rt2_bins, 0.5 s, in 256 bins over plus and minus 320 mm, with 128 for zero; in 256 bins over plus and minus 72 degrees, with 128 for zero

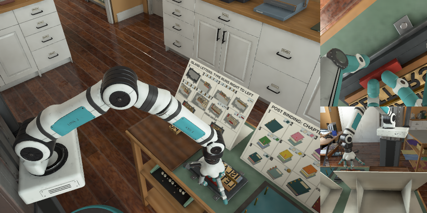R 640 -149 46, 2 0 -100, 93 37 2, 26, tips 0 -23 147, 110 -36 132, 12 15 145, -12 16 145, -113 -37 129. Base. Camera 288 -684 1057, 21 70 -68, 94 -33 -5

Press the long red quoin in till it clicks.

0 128 128 139 128 130 131 134 128 121 128 128 128 128 132 132 127 124 132 127 128 128 128 128 128 128
